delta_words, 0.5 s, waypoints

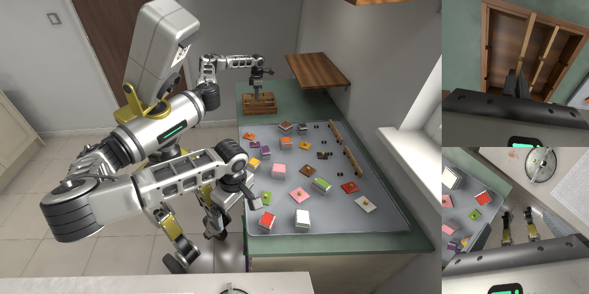R -8 546 337, 0 100 0, -68 0 -74, 110. L 155 694 1188, 0 100 -4, -3 -4 -100, 5. Base. Camera 753, -6 67 74, 100 8 0

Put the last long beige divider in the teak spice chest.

R right 0 L down 1 near 1 tipaway 2 close 5 B500500500
